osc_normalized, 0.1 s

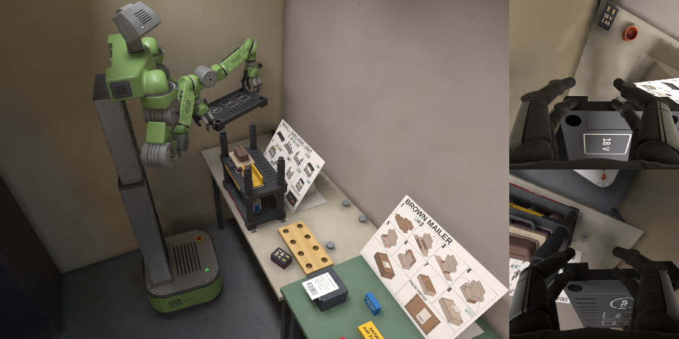R 285 116 1097, 25 12 -96, -47 88 -1, 54, tips 19 -35 146, 18 35 146, -18 36 147, -18 -36 147. L 615 401 1107, 0 0 -100, 47 -88 0, 55, tips 18 36 147, 18 -35 147, -18 -35 147, -18 36 147. Base. Camera 85 -1445 2022, 22 75 -62, 95 -30 -3

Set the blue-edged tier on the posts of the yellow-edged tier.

[0.000, 0.000, 0.000, 0.000, 0.000, 0.000, 0.14, 0.000, 0.000, 0.000, 0.000, 0.000, 0.000, 0.000, 0.000, 0.000, 0.000, 0.000, 0.000, 0.000, 0.000, 0.000, 0.000, 0.000, 0.000, 0.12, 0.000, 0.000, 0.000, 0.000, 0.000, 0.000, 0.000, 0.000, 0.000, 0.000, 0.000, 0.000, -0.021, -0.012, 0.005]
